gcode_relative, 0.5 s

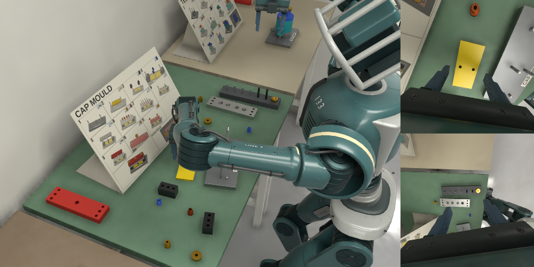R 379 -380 301, 0 0 -100, -97 -25 0, 70. L 481 85 47, 0 0 -100, -97 -25 0, 76. Base. Camera 61 967 1046, 29 -68 -68, -92 -40 1

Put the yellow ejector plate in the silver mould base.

T2 G91 G1 X0.5 Y0.0 Z-17.8 A-0.4 B0.0 C-0.2 S76.0
